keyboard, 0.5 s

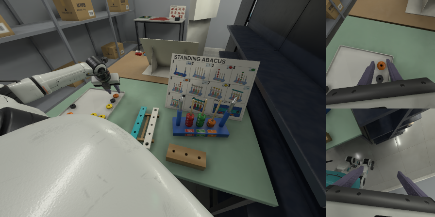R 366 207 -200, 0 100 0, 70 0 -72, 128. L -309 446 619, -9 86 49, 99 0 17, 44. Base. Head 46 44. Camera 493, 0 69 72, 100 0 0

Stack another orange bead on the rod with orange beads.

L> f21
